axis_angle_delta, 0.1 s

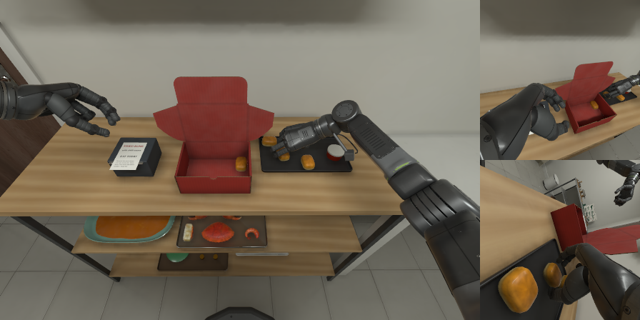R 605 -150 32, 43 28 -86, -39 92 10, 53, tips 15 12 124, 23 80 125, 6 81 125, -10 40 66, -21 39 60. L 443 276 273, 0 -64 -77, -100 0 0, 26, tips 15 -26 124, 23 -67 125, 6 -67 125, -10 -40 66, -21 -39 59. Base. Head 0 46. Camera 85 1 555, 68 0 -74, 0 -100 0

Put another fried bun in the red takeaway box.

right position: 0.0 0.0 -0.9; rotation: -0.48 -0.85 -0.21 0.1; gripper: 5.4; thumb: 0.0 0.0 0.0; index: 0.0 0.0 0.0; middle: 0.0 0.0 0.0; ring: 0.0 0.0 0.0; little: 0.0 0.0 0.0
left position: 0.0 0.0 0.0; gripper: 2.6; thumb: 0.0 0.0 0.0; index: 0.0 0.0 0.0; middle: 0.0 0.0 0.0; ring: 0.0 0.0 0.0; little: 0.0 0.0 0.0
base: 0.0 0.0 0.0
head: -0.2 -0.1
